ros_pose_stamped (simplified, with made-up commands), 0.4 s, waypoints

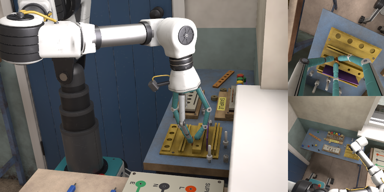R 535 -388 34, 11 -2 -99, 12 99 0, 14, tips 0 -13 199, 12 7 199, -12 6 199. Base. Camera 668 -1287 569, -25 88 -41, 97 25 -7
pose: {position: {x: 0.5353, y: -0.3879, z: 0.0345}, orientation: {x: 0.059, y: 0.997, z: -0.005, w: 0.055}}
gripper: {position: 0.0138}
thumb: {thumb_x: 0.0000, thumb_y: -0.0132, thumb_z: 0.1994}
index: {index_x: 0.0117, index_y: 0.0065, index_z: 0.1993}
middle: {middle_x: -0.0117, middle_y: 0.0063, middle_z: 0.1995}
base: {forward: 0.0000, left: 0.0000, turn_left: 0.000}

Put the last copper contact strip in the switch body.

pose: {position: {x: 0.5353, y: -0.3878, z: 0.0345}, orientation: {x: 0.059, y: 0.997, z: -0.005, w: 0.055}}
gripper: {position: 0.0000}
thumb: {thumb_x: 0.0000, thumb_y: -0.0134, thumb_z: 0.1995}
index: {index_x: 0.0017, index_y: 0.0012, index_z: 0.1976}
middle: {middle_x: -0.0018, middle_y: 0.0010, middle_z: 0.1973}
